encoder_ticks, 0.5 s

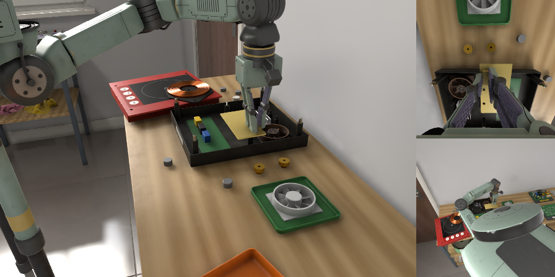R joints 0 106 84 96 74 94 23, 564 -396 100, 1 0 -100, -86 50 -1, 11. Torso joints 611. Base. Camera 15 -794 441, 61 62 -50, 70 -72 -3
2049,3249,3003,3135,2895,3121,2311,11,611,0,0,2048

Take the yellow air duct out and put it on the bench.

2115,3285,2975,3268,2842,3098,2107,7,611,0,0,2048
